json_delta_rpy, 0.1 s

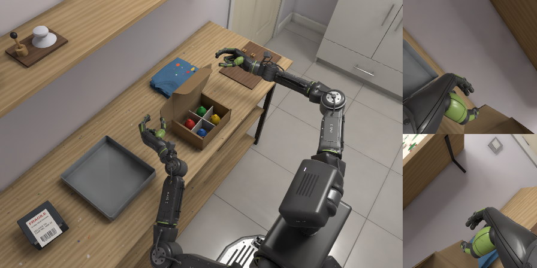R 656 -457 1020, 63 77 -5, 77 -63 11, 36, tips 15 21 125, 24 73 126, 7 73 125, -10 41 66, -21 39 60. L 674 -55 991, 55 -84 -1, -84 -55 0, 36, tips 15 -21 124, 24 -72 125, 6 -73 125, -10 -40 66, -21 -39 60. Base. Camera 83 477 2015, 33 -47 -82, -80 -61 3

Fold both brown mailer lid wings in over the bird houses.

{"right": {"position": {"x": 4.1, "y": -2.6, "z": -7.7}, "rotation": {"roll": 2.0, "pitch": 0.8, "yaw": 1.1}}}
